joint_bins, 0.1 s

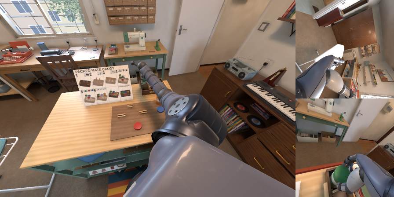R joints 33 42 7 56 1 -71 65, 550 -700 112, 20 0 -98, 7 -100 1, 51, tips 15 11 124, 24 78 125, 6 77 125, -10 43 56, -22 42 51. L joints 47 39 -7 132 9 -97 148, 555 336 573, 96 -23 17, -28 -86 42, 96, tips 15 12 123, 21 -106 124, 4 -106 125, -13 -107 122, -28 -104 102. Torso joints 780. Base. Head -57 47. Camera 94 -67 675, 37 -56 -74, -83 -55 0

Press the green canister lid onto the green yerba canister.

128 128 128 128 128 128 128 143 128 127 128 128 129 128 128 128 128 128 128 128 128 128 128 128 128 128 128 128 128 128 255 128 128 128 128 128 128 128 128 128 128 128 128 128 128 128 128 128 128 128 128 128
